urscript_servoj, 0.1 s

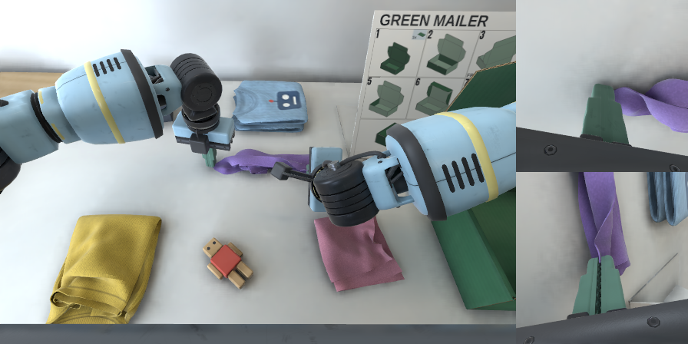R joints 127 28 -125 122 31 -72 25, 524 -117 812, 70 1 -72, 72 0 70, 2. L joints 109 23 -89 82 79 -87 49, 564 110 796, 0 3 -100, -18 -98 -3, 0. Torso joints 367. Base. Head 0 54. Camera 201 0 1258, 58 0 -81, 0 -100 0
servoj([2.2157, 0.4844, -2.1741, 2.1356, 0.5393, -1.2647, 0.4425]) # right
rq_move(250) # right
servoj([1.8940, 0.3956, -1.5532, 1.4325, 1.3813, -1.5115, 0.8627]) # left
rq_move(255) # left
set_torso([0.367])
set_base([0.000, 0.000, 0.0000])
set_head([0.0010, 0.9499])

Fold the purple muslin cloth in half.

rq_move(242) # right
servoj([1.8942, 0.4271, -1.5220, 1.4576, 1.4049, -1.4980, 0.8582]) # left
rq_move(220) # left
set_base([0.000, 0.000, -0.0001])
